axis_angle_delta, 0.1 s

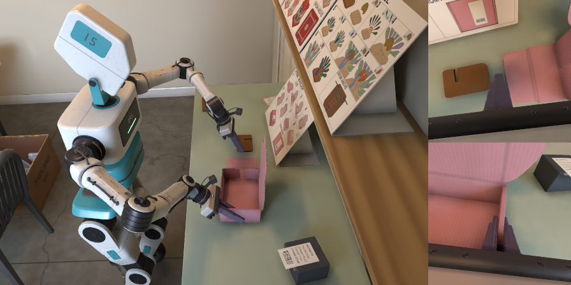R 568 -150 23, 77 5 -64, 6 -100 0, 9. L 536 236 42, 41 0 -91, 6 -100 3, 0. Base. Camera 671 -1124 1171, -15 77 -62, 99 14 -6

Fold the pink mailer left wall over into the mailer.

right position: 0.0 0.0 -0.7; rotation: 0.38 0.83 -0.41 0.1; gripper: 0.5
left position: 0.0 0.1 -2.8; rotation: 0.92 -0.39 -0.06 1.3; gripper: 0.2
base: 0.0 0.0 0.0
